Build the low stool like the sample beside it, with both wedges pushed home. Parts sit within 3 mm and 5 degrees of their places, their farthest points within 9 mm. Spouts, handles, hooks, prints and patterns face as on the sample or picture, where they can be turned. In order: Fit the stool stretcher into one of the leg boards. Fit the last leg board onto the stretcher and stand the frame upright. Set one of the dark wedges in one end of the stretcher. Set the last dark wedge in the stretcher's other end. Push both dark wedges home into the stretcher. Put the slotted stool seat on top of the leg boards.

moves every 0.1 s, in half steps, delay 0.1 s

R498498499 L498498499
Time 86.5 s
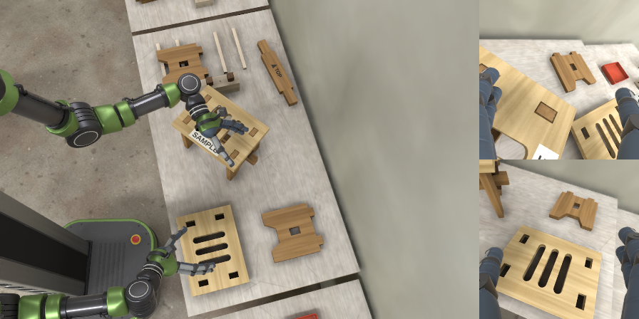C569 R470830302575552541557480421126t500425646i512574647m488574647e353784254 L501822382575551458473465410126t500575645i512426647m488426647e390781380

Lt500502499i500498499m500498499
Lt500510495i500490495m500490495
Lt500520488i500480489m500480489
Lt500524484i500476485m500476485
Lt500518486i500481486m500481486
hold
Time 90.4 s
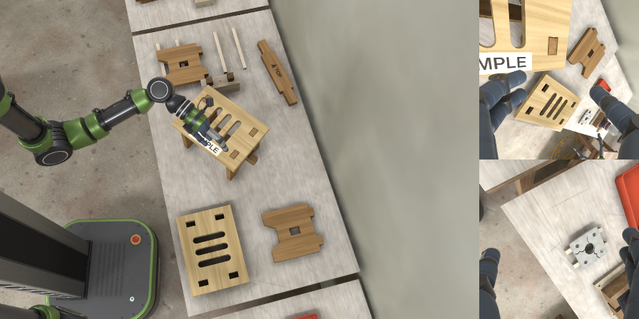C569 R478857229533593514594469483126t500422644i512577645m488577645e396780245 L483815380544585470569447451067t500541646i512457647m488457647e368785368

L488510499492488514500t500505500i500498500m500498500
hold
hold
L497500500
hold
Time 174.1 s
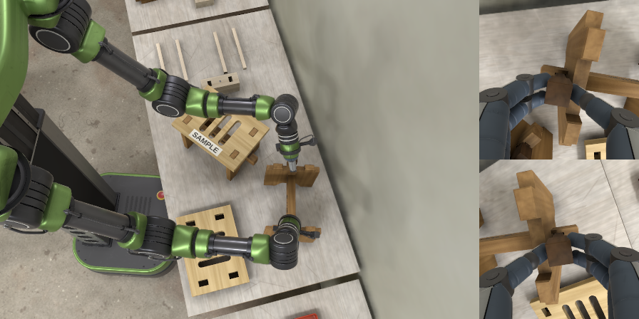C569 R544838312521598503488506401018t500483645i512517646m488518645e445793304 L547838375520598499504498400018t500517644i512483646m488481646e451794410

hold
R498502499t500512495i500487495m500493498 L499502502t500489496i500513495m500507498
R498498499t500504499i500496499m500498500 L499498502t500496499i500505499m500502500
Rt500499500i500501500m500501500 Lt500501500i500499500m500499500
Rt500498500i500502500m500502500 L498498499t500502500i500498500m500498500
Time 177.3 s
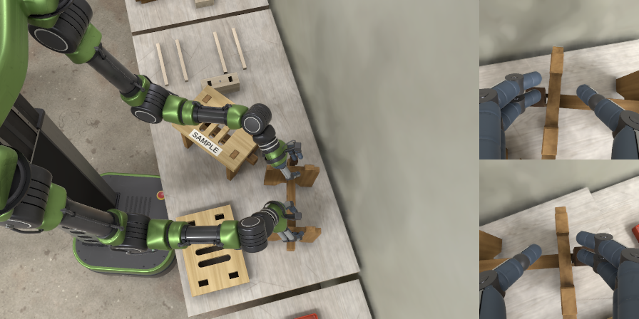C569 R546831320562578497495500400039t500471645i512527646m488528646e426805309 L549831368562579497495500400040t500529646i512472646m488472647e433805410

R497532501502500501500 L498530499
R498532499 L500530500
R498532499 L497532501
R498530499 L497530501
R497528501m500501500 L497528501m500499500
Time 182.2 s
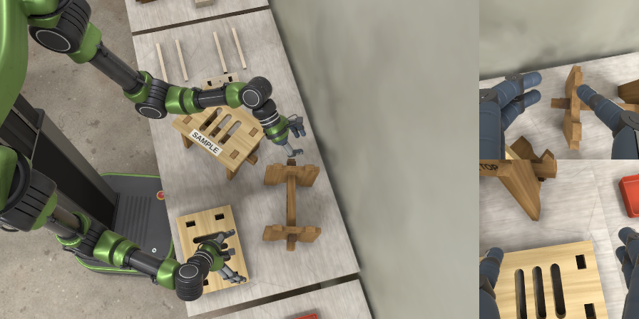C569 R495845296559580511518500402126t500426645i512573646m488573646e389814310 L549813380564577497495500400040t500529646i512472646m488472646e436804414

R428594469498492503500
R441586474499492502500
R455568482
R469546489
R484524495499498502500
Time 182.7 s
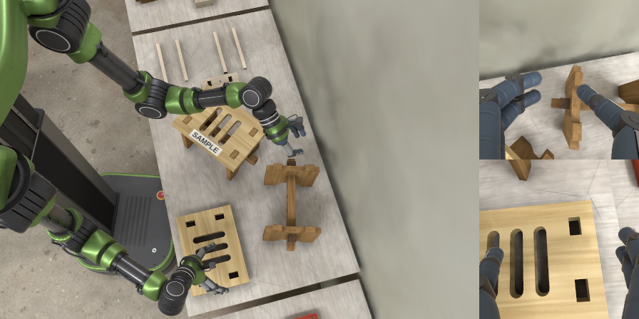C569 R483862291558580514523500403126t500426645i512573646m488573646e383814313 L549813380564577497495500400040t500529646i512472646m488472646e436804414

R494510499
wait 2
R497498501
hold
R497502501
R497506501
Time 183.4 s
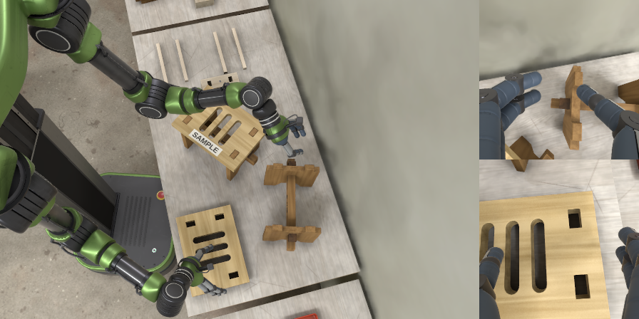C569 R483863290557581514524500403126t500426645i512573646m488573646e383814313 L549813380564577497495500400040t500529646i512472646m488472646e436804414

R499516502
R500528500
R499540502
R497546501
R497544501
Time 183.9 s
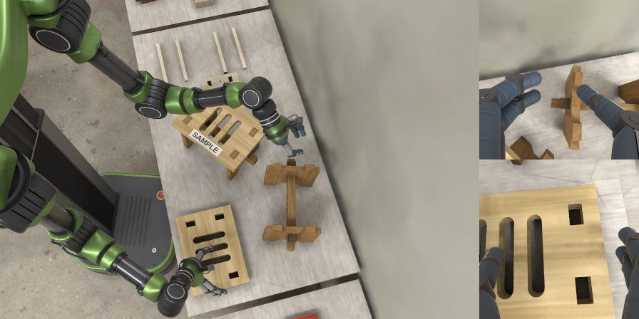C569 R483870291557581514524500403126t500426645i512573646m488573646e383814313 L549813380564577497495500400040t500529646i512472646m488472646e436804414

R497538501501502498500
R497530501
R497520501
R497512501500500500500
R500504500
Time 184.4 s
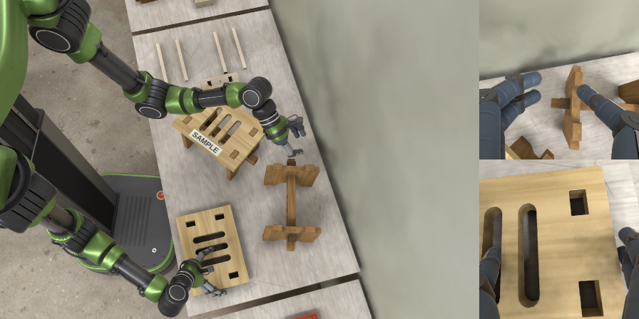C569 R483876291558580514523500403126t500425645i512573646m488573646e384814313 L549813380564577497495500400040t500529646i512472646m488472646e436804414

Rt500501501
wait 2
Rt500502501
Rt500499500i500495500m500495500
Ri500494500
Ri500495500m500495500 L499498502
Ri500495500m500495500 L499498502499500497500
R497500501i500495500m500495500
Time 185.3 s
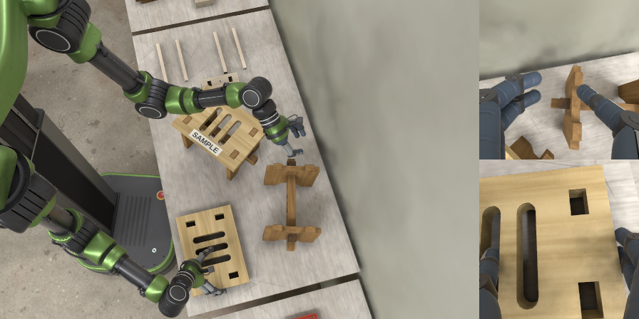C569 R483876290558580514524500403126t500423645i512568647m488568647e384814312 L549813380564577497495500400040t500529646i512472646m488472646e436804414

Rt500508503i500496501m500496501
Rt500522506i500487503m500487503
Rt500535508i500476504m500477504
Rt500538507i500471504m500471504 L499500502
R500496500t500535506i500470504m500470504
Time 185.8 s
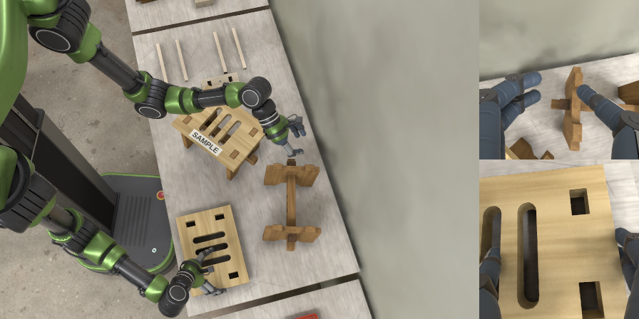C569 R483876291558580514524501403122t500428646i512567646m488567646e384814312 L549813381565576497495500400040t500529646i512472646m488472646e436804414

R500492500i500469503m500469504
R500478500
R500460500
R507438500505500496500
R517420499510498494500
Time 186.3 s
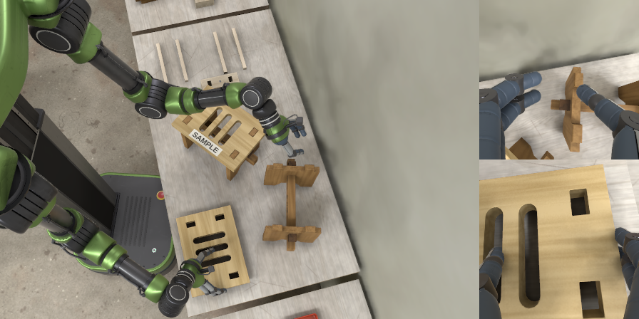C569 R483873290558581514524500403120t500429647i512565647m488566647e384814313 L550813380565576497495500400040t500529646i512472646m488472646e436804414

R533408496519498491500
R546404497526496487500t500523498i500483499m500481499
R558402500531498483500t500518493i500487496m500486496
R563404503533498483500t500474494i500491497m500491497
R546432504524500486500t500474496i500492498m500490498
